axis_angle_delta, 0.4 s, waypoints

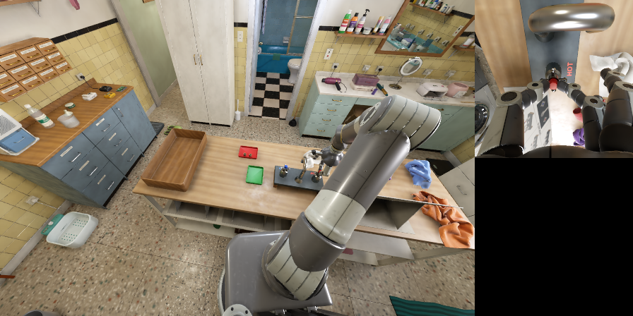R 514 -369 167, 0 -1 -100, 95 -32 0, 12, tips 0 -20 176, 30 94 176, 0 16 178, -30 94 176. Base. Camera 15 152 925, 63 -4 -77, -7 -100 0

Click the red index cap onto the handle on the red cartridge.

position: 0.0 0.0 0.1; rotation: 0.66 0.74 0.08 0.2; gripper: 1.4; thumb: 0.0 -0.2 0.0; index: 0.0 0.0 0.0; middle: 0.0 0.2 0.0; ring: 0.0 0.1 0.0
base: 0.0 0.0 0.0
